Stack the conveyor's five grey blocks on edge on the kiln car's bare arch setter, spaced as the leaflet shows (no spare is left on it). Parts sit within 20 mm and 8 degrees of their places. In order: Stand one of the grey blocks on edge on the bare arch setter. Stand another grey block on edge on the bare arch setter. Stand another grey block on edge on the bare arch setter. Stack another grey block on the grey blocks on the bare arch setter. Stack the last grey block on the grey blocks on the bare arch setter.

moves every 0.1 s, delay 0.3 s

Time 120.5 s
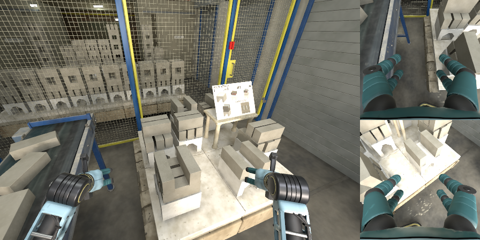C531 R580623344521570568595500470073t518455631i519545631m481545631r481455631e557626244 L422623344479570568596500530073t519545631i519456631m481455631r481544631e416621242 E500531

hold
hold
hold
hold
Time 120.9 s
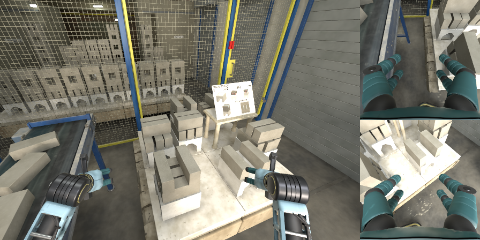C531 R579623344521570568595500470073t518455631i519545631m481545631r481455631e556626244 L421623344479570568596500530073t519545631i519456631m481455631r481544631e415621242 E500531

E501502
E507519
E516549
E527581
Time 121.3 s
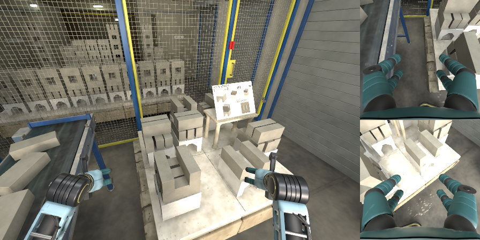C531 R579623344521570568595500470073t518455631i519545631m481545631r481455631e557626244 L421623344479570568596500530073t519545631i519456631m481455631r481544631e415621242 E500531

E534603
E536607
E530590
E520558
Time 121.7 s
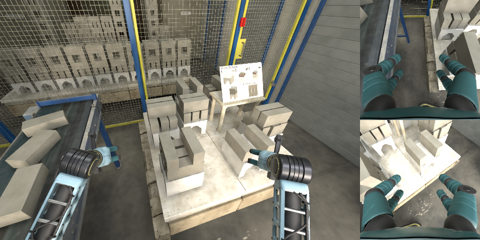C541 R585619341525570567594500465073t518455631i519545631m481545631r481455631e558623242 L428620350483570569597500524073t519545631i519456631m481455631r481544631e416618248 E503541

hold
hold
hold
hold
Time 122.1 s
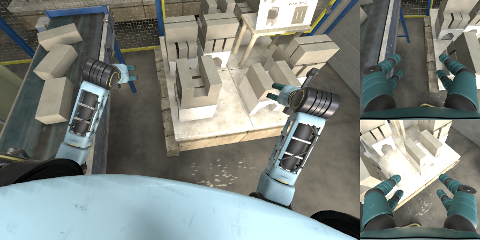C562 R599612335533570563588500453073t518455631i519545631m481545631r481455631e559616240 L444613363492570571599500512073t519545631i519456631m481455631r481544631e419611264 E510562

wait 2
L496500498t500505500i500494500m500495500r500506500
L489501498t500517500i500482500m500483500r500518500
L473504496500499499500t500524497i500474497m500474496r500527496
L456508494t500519497i500479497m500478496r500521496
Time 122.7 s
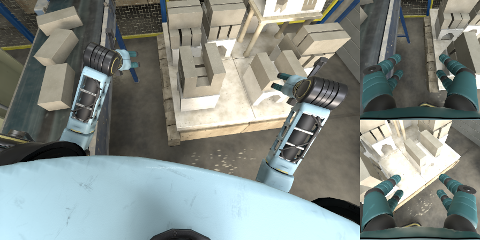C566 R601611333535570562587500451073t518455631i519545631m481545631r481455631e559615240 L447612366493570571600500509073t519545631i519456631m481455631r481544631e420610267 E512566

L441511491501498499500t500511497e476493471
L431512490501498499500e474490468
L426513490501498499500i500498499e477489470
L425513490500498499500r500501500e481488474
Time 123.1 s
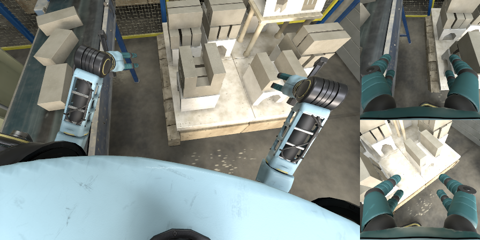C566 R601611333535570562587500451073t518455631i519545631m481545631r481455631e559615240 L438614365494570571600499510112t519567629i519433629m481433629r481567629e416609262 E512566

L425513490500497499500e483489478
L425513490e484488483
L425513490501497499500e485489488
L425513490e485488492
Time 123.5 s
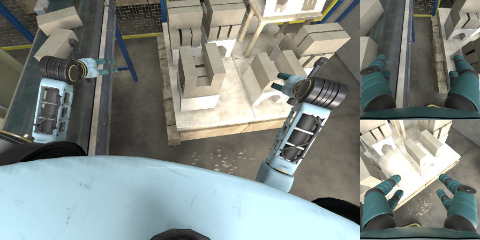C566 R601611334535570562587500451073t518455631i519545631m481545631r481455631e559615240 L413618362494570571599497511112t519571628i519428628m481428628r481571628e408606251 E512566

L425513490501497499500e485488497
L426512490
L433512490500497499500
L442510492
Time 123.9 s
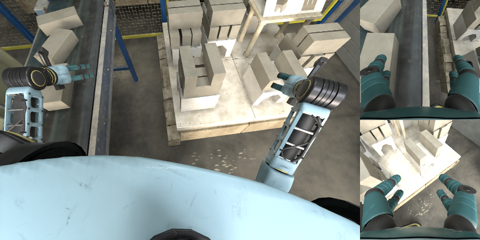C566 R601611334535570562587500451073t518455631i519545631m481545631r481455631e559615240 L386624359494570571599495514112t519571628i519428628m481428628r481572628e402601246 E512566

L459507494500498500500
L476504496
L490501497
hold
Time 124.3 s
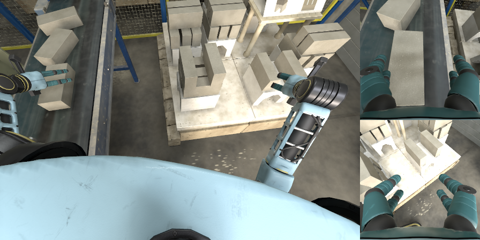C566 R601611334535570562587500451073t518455631i519545631m481545631r481455631e559615240 L361628356493570571598493516112t519571628i519428628m481428628r481572628e397597248 E512566

hold
hold
hold
hold
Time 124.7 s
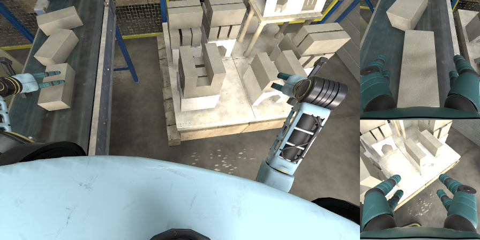C566 R601611334535570562587500451073t518455631i519545631m481545631r481455631e559615240 L354629356493570571598493517112t519571628i519428628m481428628r481572628e396596250 E512566

L502499500
L504499500
L504499501
L503500500
hold
L501499499
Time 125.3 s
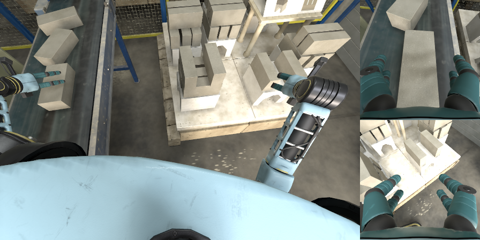C566 R601611334535570562587500451073t518455631i519545631m481545631r481455631e559615240 L355629356492570571598493517112t519571628i519428628m481428628r481572628e396596250 E512566

hold
hold
L501502501499500500500t500497502i500504503m500505503r500495503
L500507504497500499500
L499518509494501499500t500496503i500505503m500505503r500495503
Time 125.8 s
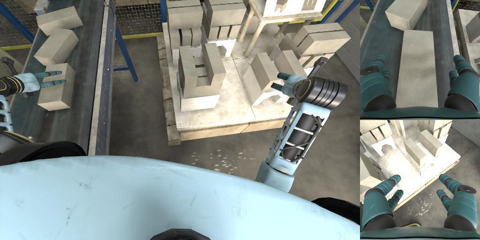C566 R601611334535570562587500451073t518455631i519545631m481545631r481455631e559615240 L355630356492570571598493517112t519571628i519428628m481428628r481572628e396596250 E512566

L498527514492501498500t500496502i500507501m500506501r500494501
L498532514494501499500t500495502i500507501m500506501r500494501
L498530511t500494500i500506500m500505500r500495500
L499522506499500500500i500505500m500501500r500495500
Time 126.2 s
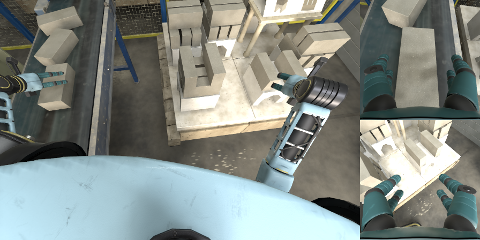C566 R601611334535570562587500451073t518455631i519545631m481545631r481455631e559615240 L355634359494573568598493517112t519568630i519432631m481433631r481567631e395595253 E512566

L501514503t500496500i500505500r500496500
Lt500495500i500505500r500501500
Lt500495500i500505500r500501500
Lt500495500i500499500
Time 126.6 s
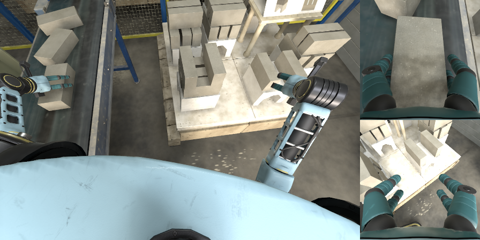C566 R602611334535570562587500451073t518455631i519545631m481545631r481455631e559615240 L354644363495576565598493516104t519561631i519440631m481435630r481561631e396595261 E512566

Lt500495500
Lt500490502i500517503m500520505r500483504
Lt500480502i500535501m500538505r500465503
Lt500470500i500549496m500551501r500453499
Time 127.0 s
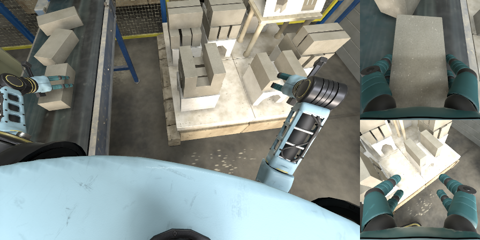C566 R601611334535570562587500451073t518455631i519545631m481545631r481455631e559615240 L354644363494576564598493517099t519556631i519441631m481434629r481563631e396595262 E512566

Lm500545501r500457499
Lm500543501r500460499
L502502499500500500500
L503502500500500502500
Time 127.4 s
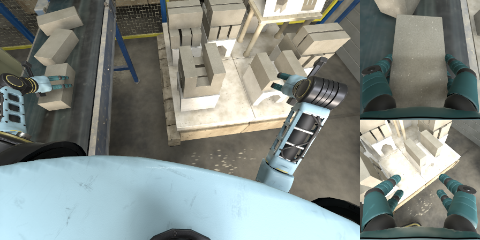C566 R601611334535570562587500451073t518455631i519545631m481545631r481455631e559615240 L354644363494576564598494517094t519554631i519444631m481441631r481554632e395595262 E512566

L506501501499500507500
L513498502496500520500
L522495503494500534500
L531494505492500544500
L535496506492500547500t499472500m500545501r500458499
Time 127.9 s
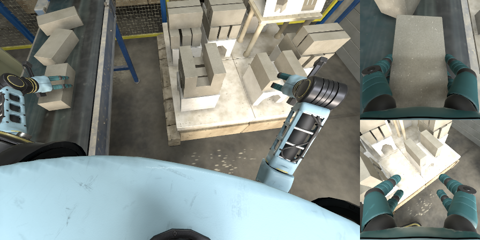C566 R601611334535570562587500451073t518455631i519545631m481545631r481455631e559615240 L354645363493576564598495517094t519554631i519444631m481441631r481554632e396595262 E512566

L537500506492500547500
L537503506493500544500e528521508
L537506506494500542500e527518512
L535507506495500538500
